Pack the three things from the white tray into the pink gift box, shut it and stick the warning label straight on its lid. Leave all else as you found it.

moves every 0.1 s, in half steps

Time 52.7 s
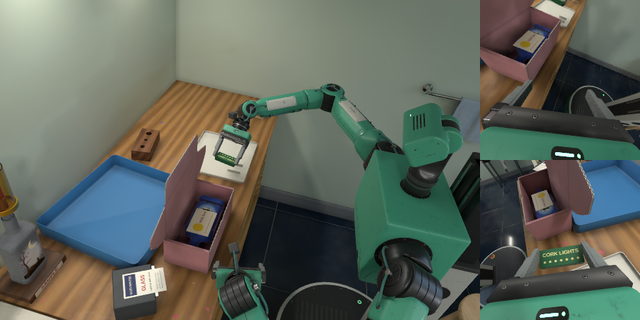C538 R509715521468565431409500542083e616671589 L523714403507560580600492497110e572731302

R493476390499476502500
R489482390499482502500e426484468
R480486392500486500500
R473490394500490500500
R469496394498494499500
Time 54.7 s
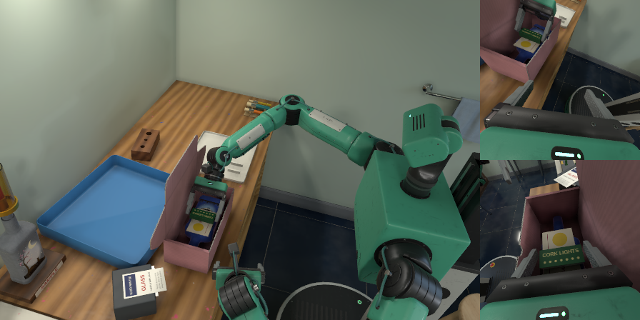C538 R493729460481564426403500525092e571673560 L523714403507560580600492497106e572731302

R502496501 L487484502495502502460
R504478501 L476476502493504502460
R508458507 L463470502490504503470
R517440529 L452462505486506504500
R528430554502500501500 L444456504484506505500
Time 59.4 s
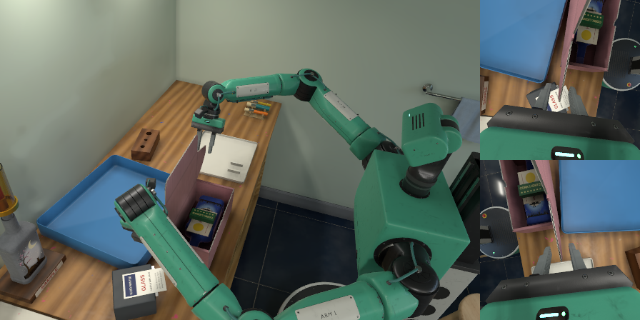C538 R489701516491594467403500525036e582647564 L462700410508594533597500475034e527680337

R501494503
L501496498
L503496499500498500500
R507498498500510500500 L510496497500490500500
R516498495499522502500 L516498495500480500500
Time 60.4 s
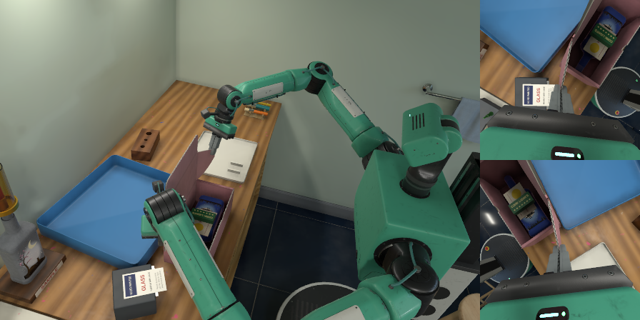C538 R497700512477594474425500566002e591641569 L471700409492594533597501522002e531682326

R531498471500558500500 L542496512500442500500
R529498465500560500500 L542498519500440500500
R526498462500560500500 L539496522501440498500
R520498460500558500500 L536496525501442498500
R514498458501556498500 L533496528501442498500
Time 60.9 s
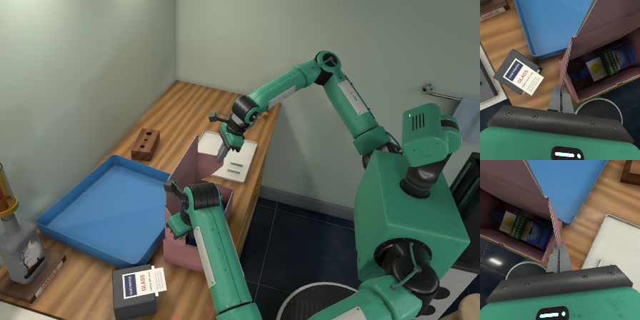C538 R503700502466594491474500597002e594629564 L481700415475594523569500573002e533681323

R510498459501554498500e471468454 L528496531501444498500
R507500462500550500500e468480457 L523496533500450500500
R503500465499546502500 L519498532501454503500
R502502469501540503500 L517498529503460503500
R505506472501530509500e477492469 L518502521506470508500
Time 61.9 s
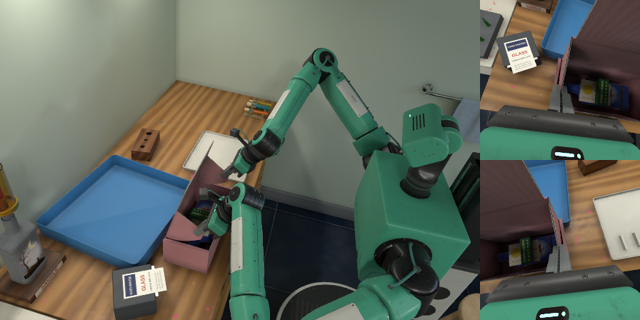C538 R508706491444581516528501596002e586622551 L491706423444582512521500598002e531684327

R517536493509498530500e474538508 L519530500510502533500
R517536493509498529500e467550510 L517530500508504532500
R515534494507496528500 L515530501507504530500
R512532496507496523500 L513526500508504526500
R508526496506498519500 L510522501506504521500e513524487
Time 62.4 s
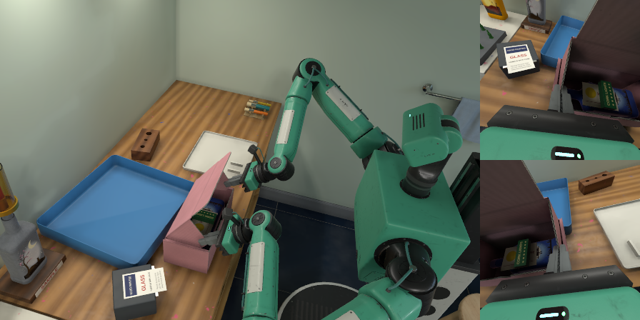C538 R511715490421557522528502596002e578633552 L494715422421558518521498598002e536693321

R506520496504498514500 L508514503503504516500e508512490
R505512498502498507500 L505508504503504510500
hold
R503502497
hold
R501502496501498498540
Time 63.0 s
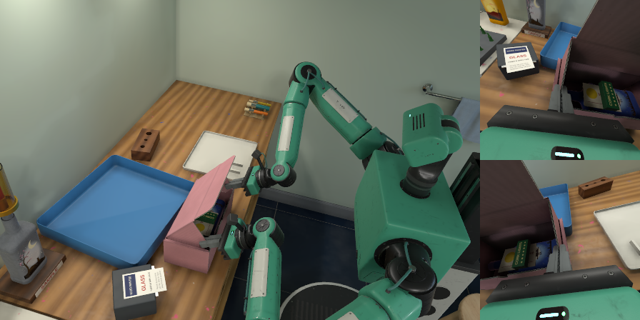C538 R511717490418552523528502596002e575636551 L494717422417553519521498598002e537695320

R501502498501496498540
R500500500501498498540
R502498501501500498538
L504498501
hold
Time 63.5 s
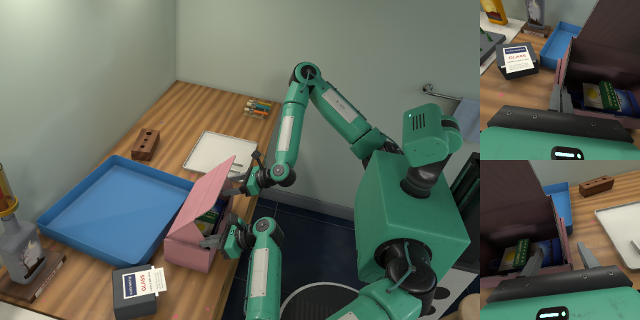C538 R511717489418553522527502596070e575636551 L495717422418553520522498598002e537695320

R504496501
R517486500
R531474496e513478500
R547454493501496492500
R558434490500488483500
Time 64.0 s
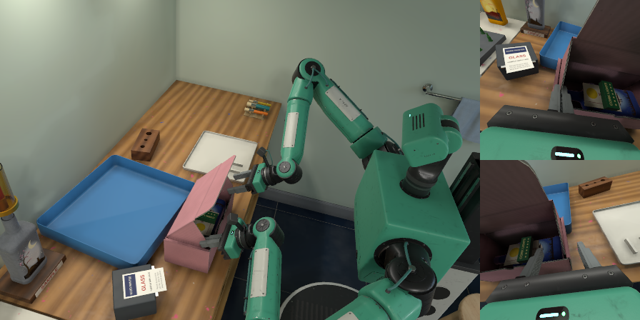C538 R516713488419554521526501596070e580631552 L495717422418553520522498598002e537695320

R556414492498476468500e601436545
R545400492500464458500e622436550
R524392485501452460500
R503396480503442467500
R482400473505434474500
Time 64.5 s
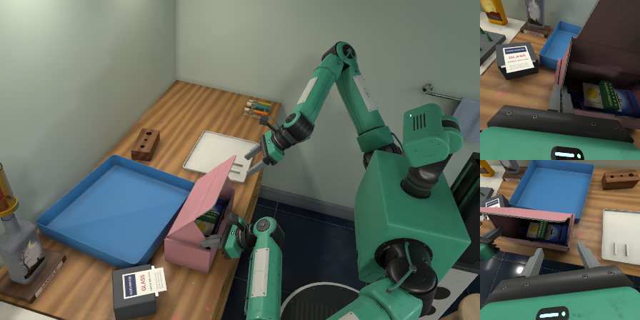C538 R526686484439579495488497599070e606619564 L495717422418553520522498597002e537695320

R467406467507428479500
R449430457508428484500
R431456447510428489500
R419484441510432495500
R412502436509438499500e396530435
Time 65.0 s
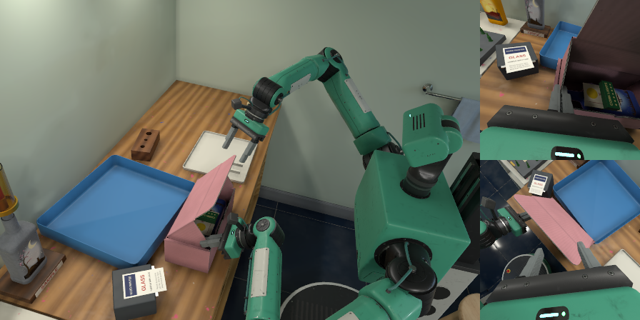C538 R510669472465588468428496570070e591625559 L495717422418553520522499597002e537695320

R409512437511440499500
R411514438510442501500
R438526447508452503500
R468540457506464502500
R503548473503480503500
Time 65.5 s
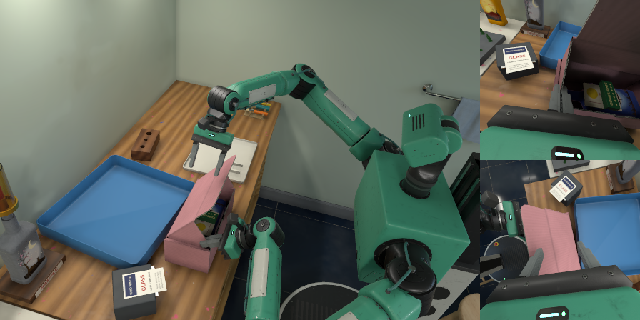C538 R491675458482591462405493530070e568634540 L495717422418553520523499597002e537695320

R528552486501494503500
R536552493
R532558494e502514513
R518564498
R502566501
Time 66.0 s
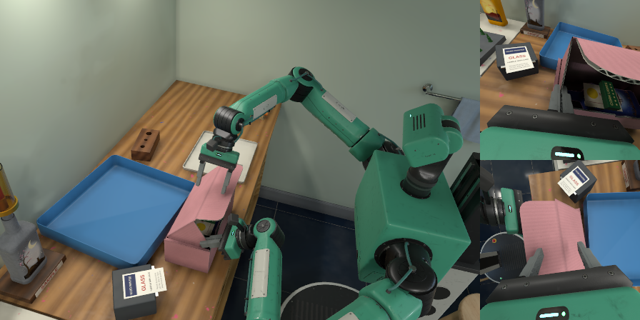C538 R498690454483591462403493525070e569639544 L495717422417552520523499597002e537696319

R488560504
R481554506
R477544507501500498500
R479536506499500496500
R488524504
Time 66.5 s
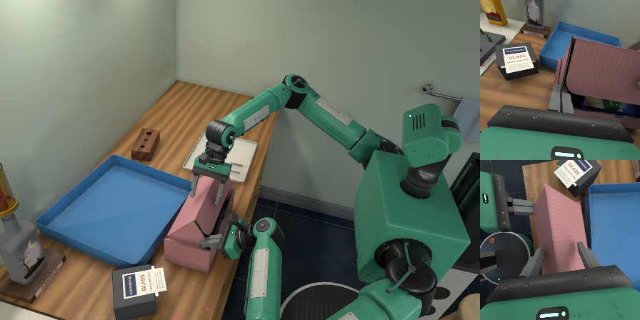C538 R493703455486591461403496524070e565646543 L495717422417553520523499597002e537695320

hold
R500504500
hold
L502498501500500500524
R499500502500502500500
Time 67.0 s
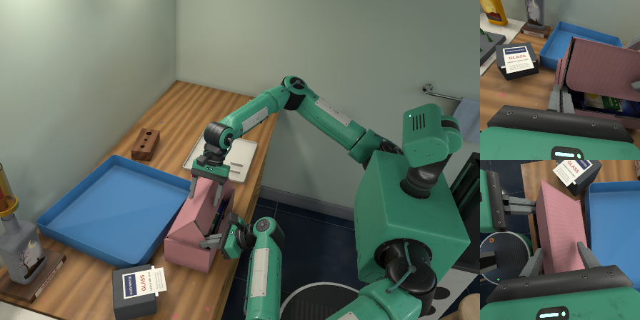C538 R493704455486591461403496524070e564647543 L495717422417553519522499597015e537695320

hold
hold
R500500500501500503500
L516492497
L530482491
L529476465499506496500
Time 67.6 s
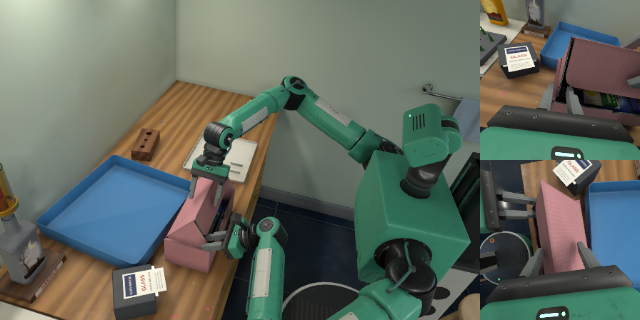C538 R493704455486591461403496525070e564647543 L498715421417553520523499597026e537695319

L520474435495514490500
R504506499502500507500 L504480415485520488500
R511512499504500514500 L487488409472522488500e569454416
R513518500506500519500 L473498431455518495500e530458462
R513520500506500521500 L465508465439516506500
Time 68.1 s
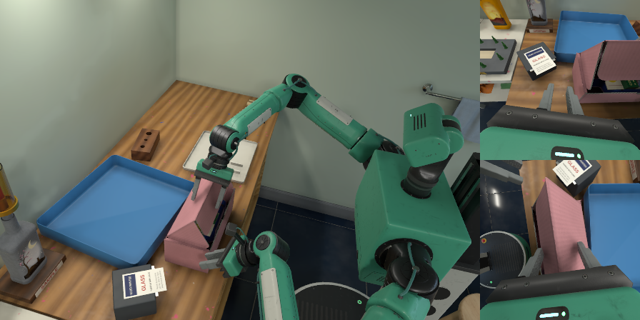C538 R494705454481591463404490524070e566645544 L498711402426563522537511592026e551684299

R510522501505502523500 L459516490430514514500
R509522503505502523500 L458516500426512517500
R510522501507500522500e509480499 L461516503428510518500e445484568
R510522501507500522500e506480494 L462514506428510518500
R509522499504500514500e501490496 L461512508428512518500
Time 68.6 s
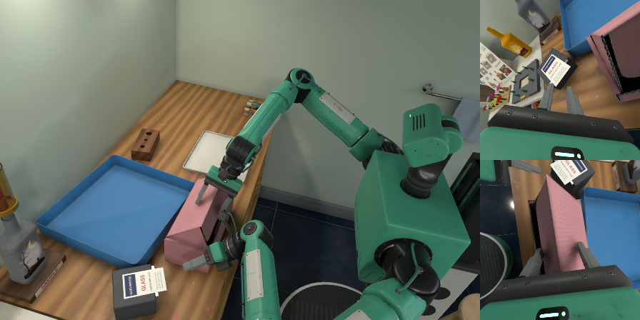C538 R497711454460586468409466523070e569640545 L486716399418556487541573554026e538680315

R508522501 L463510509430512518500e460464569
R506520500500500494500 L470508507444510515500e468446563
R504518501498500482500 L479506506460506512500e476450551
R501516503495500477500 L489502502477504507500e487472532
R499514502495502477500 Le495488513
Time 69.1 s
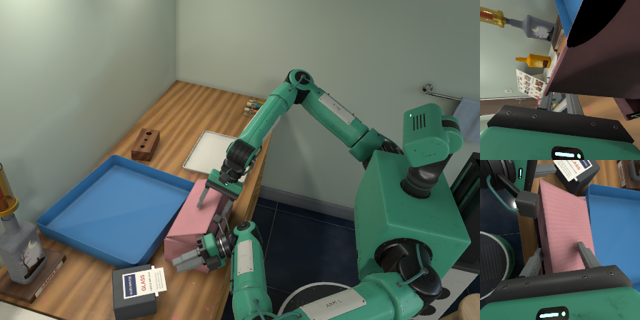C538 R498714454465587466407472524071e568642545 L478718401411535473534594511026e531669328

R502512501497502484500
R502508501499500491500
R502506501
L500498500
hold
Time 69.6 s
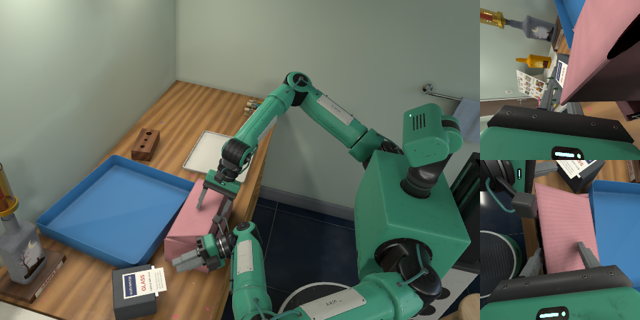C538 R499715454470589465406478524071e567644545 L478718401411536473534593511026e531669328

hold
R513496498499500496515 L503498499502504501500
R526488498500500494500 L503498499502508501500
R531494496499500491500 L503498497504510501500
R532508492496500486500 L505498498504510501500
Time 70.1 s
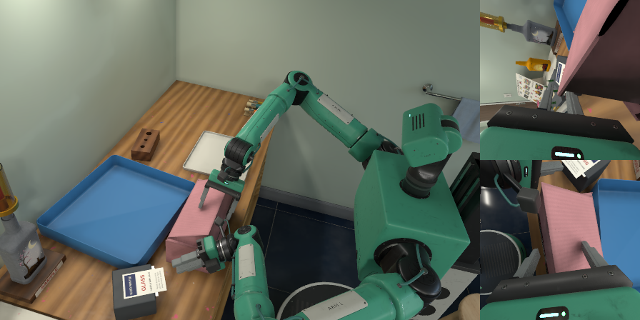C538 R503714453474590464405482524086e568643546 L478718400409536479534593511026e532669325

R527524495496502486500 L506500496504510501500
R515532499498500489500 L503500497504510501500
R511530499499500491500 L503500497504510501500
R506522500 L503498499502508501500e508496488
R506520500499500496500 L503498499502504501500e504494495
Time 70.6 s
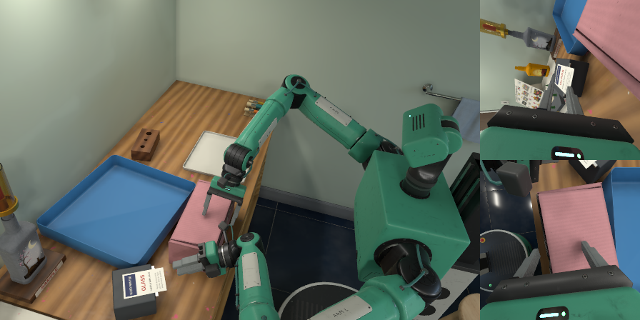C538 R506720452480591463404489525086e567647547 L478719399407535488534593510026e535669319

R506518502
R504512501
hold
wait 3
L500496500
hold
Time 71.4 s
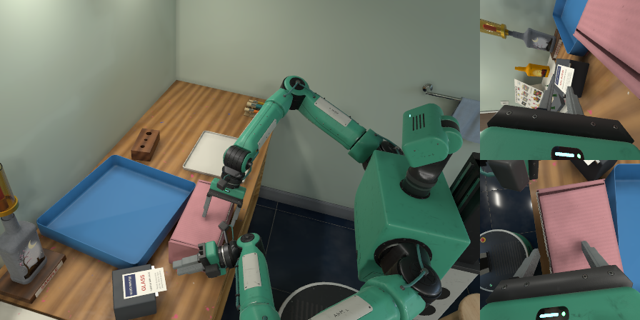C538 R506722452481591463404490525086e566648547 L478718399407535488534593511026e536668319

hold
hold
L494514498500502500500e496474511
L483530494500504500500e493446527
L475536493502506501500e491432539
